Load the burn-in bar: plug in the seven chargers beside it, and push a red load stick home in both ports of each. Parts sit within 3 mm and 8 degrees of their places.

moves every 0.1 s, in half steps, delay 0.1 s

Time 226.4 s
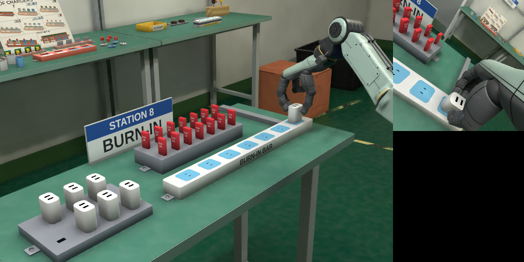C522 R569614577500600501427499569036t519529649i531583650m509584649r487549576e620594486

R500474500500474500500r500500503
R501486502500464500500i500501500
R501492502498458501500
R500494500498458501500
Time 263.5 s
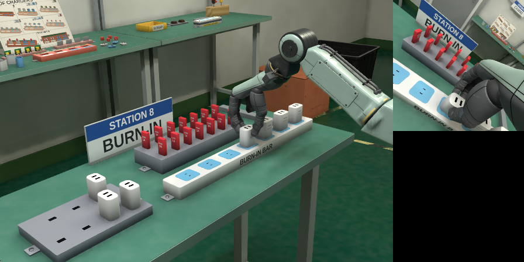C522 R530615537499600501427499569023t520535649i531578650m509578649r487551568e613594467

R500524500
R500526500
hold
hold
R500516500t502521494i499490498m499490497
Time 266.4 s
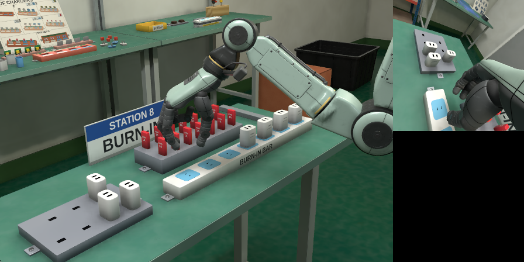C522 R484606492501600501401501483037t520528649i531584650m508584650r487548580e586591478

R411502414499448503500
R414502416496448502500
R418502419496450502500
R424502427498454501500
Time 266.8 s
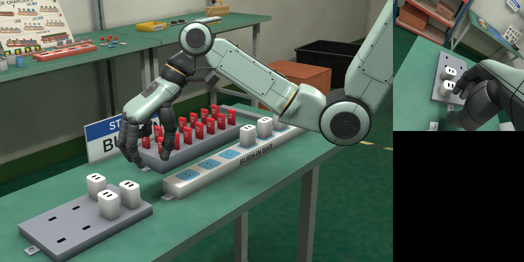C522 R466606473501600501415501447037t520528649i531584650m508584650r487548580e568584478

R431504433499460503500
R440508442499466503500
R448516451498474501500
R462526465498486501500
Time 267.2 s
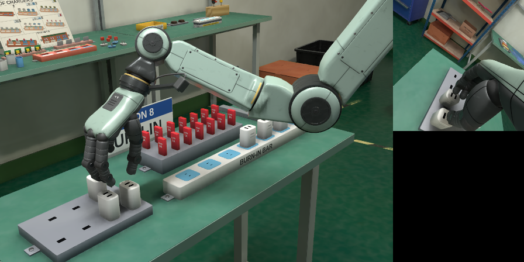C522 R454609461501600501430501429037t520528649i531584650m508584650r487548580e553576477

R476536478499494503500
R489538492
R497532499
R501522502
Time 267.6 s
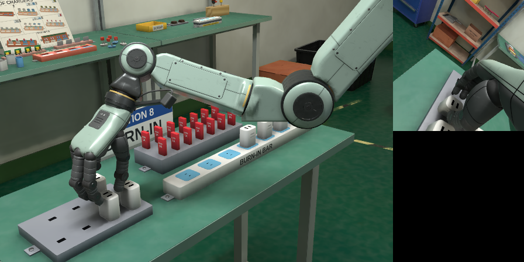C522 R451616459501600501431501427037t520528649i531584650m508584650r487548580e552575475

R501514502
hold
R500502500
hold
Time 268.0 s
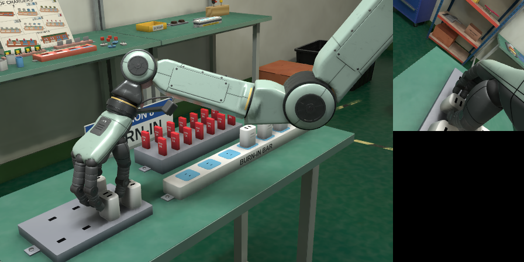C522 R452618459500600500431500428037t520528649i531584650m508584650r487548580e553576476

hold
Rt500503500i500496500m500497500
Rt500505500i500495500m500496500
Ri500494500m500496500
Rt499504500i500494500m500495500
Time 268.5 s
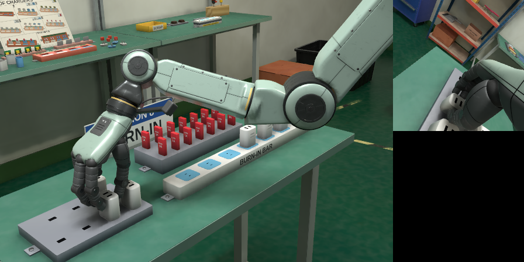C522 R452618459500600500431500428029t520532649i531580650m508580650r487548580e553576475

Rt500499500i500499500
Rt500505499i499497499m500498499
Rt502518495i499492497m499494497r500500497
Rt503529491i498486496m499489496r500500496
